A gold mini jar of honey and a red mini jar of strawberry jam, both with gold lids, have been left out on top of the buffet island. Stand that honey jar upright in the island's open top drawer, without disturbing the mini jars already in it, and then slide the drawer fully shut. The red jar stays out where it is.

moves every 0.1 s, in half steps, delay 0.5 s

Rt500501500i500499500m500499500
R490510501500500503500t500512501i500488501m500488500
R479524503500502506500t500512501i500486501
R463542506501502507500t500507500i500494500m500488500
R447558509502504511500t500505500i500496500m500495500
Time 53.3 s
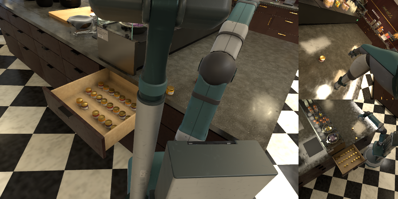C540 R603582457499600500548500588096t515488623i521606624m504606625e553560356

R437566510503504513500t500505501i500497500m500499500
R431568509503504513500t500515501i500490501m500497500
R430568505502504514500t500506500i500498500m500498500
R429568500500504516500t500497500i500502500m500499500
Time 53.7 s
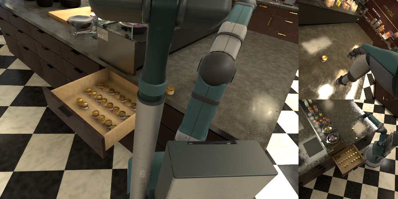C540 R600585457497600500549501587080t515499624i521593625m504595625e553560355

R426568497499504514500t500493499
R427566492499504514500
R427566486502506514500
R429568482506506513500t500499500
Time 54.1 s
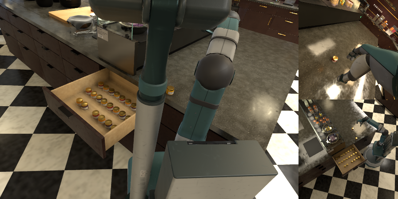C540 R586600459487599503551504586065t515509625i521587626m504591625e549559350

R434566478512504511500
R441564477519504510500
R453552480521506509500
R467536483519504507500
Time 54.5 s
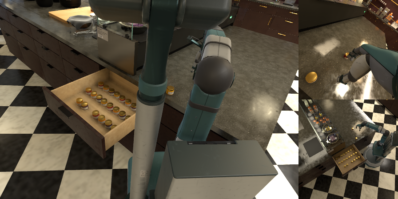C540 R570615458477597503554510584072t515504624i521590626m504590625e547559345

R482520489514502504500
R493508495
hold
hold
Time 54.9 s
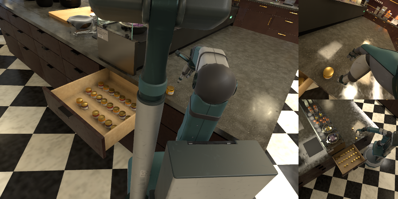C540 R557630453470594515556505582073t515503624i521590626m504591625e546559336

R498502501
R491516505500498500500
R482532510500494500500
R478544514500494500500
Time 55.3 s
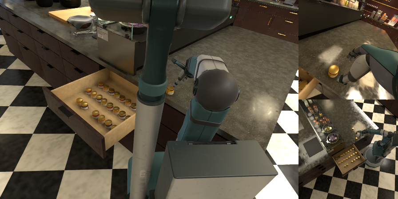C540 R553633452468592523558500582073t515503624i521590626m504591625e545560331

R475550514498494501500
R476550512500494500500
R481548511500494500500
R484538509500496500500
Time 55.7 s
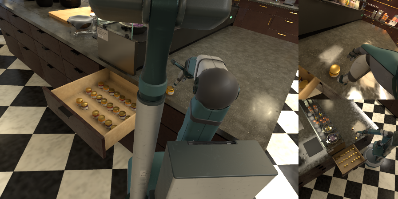C540 R552636453468592522556500583073t515503624i521590626m504591625e545560332

R490524506
R494512502
hold
R500500500500500500500
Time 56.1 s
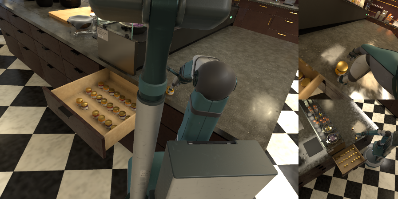C540 R547647456467592520552500585073t515503624i521590626m504591625e546559339

hold
Rt500505500i500496500m500495500
hold
Rt500505500m500495500
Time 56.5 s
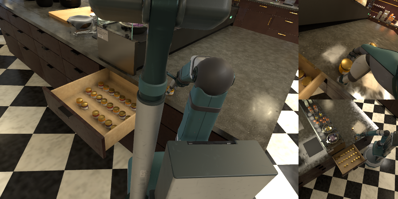C540 R545651457466592520551500586073t515503624i521590626m504591625e547559344

Rt500505500i500496500m500495500
Rt500505500m500495500
Rt500505500i500496500m500495500
Rt500504500i500496500m500495500
Rt500504500i500496500m500495500
Rt500504500i500496500m500495500
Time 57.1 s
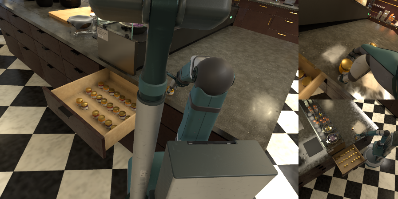C540 R545651457466592520551500586064t515507624i521587626m504586625e547559344

Rt500504500i500495500m500495500
Rt500504500i500495500m500495500
Rt500504500i500494500m500495500
Rt500504500i500494500m500495500
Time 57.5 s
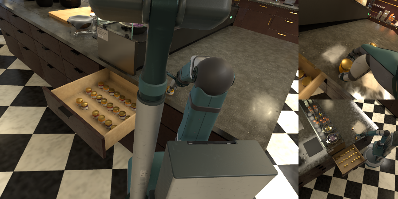C540 R545651457466592520551500586053t515513624i521582626m504579625e547559344

Rt500504500i500494500m500499500
Rt500499500i500494500
Rt500507499i500495499m500497499
Rt501515497i500491497m500494498
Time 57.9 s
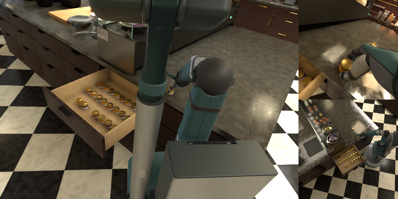C540 R545651457466592520551500586042t515518624i521576626m504573625e547559344

Rt501519496i500490497m500494498
R500496500
R496478498500498500500t501518496i499489497m500494498
R486458499502496499500
